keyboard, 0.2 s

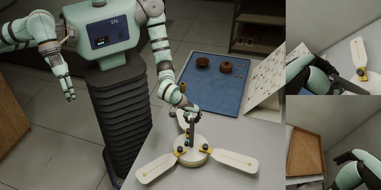R -283 528 636, 0 100 0, 38 0 -93, 81, tips 13 -10 103, 18 89 104, 3 90 105. L 130 892 787, 0 100 -1, -99 0 -12, 19, tips 13 -23 104, 18 -54 105, 3 -54 105. Base. Camera 1938, -6 67 74, 100 10 0

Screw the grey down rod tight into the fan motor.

R> d1 L> d1 e19 x19 thumb 1 -15 -6 index -1 10 -4 middle 1 5 -2
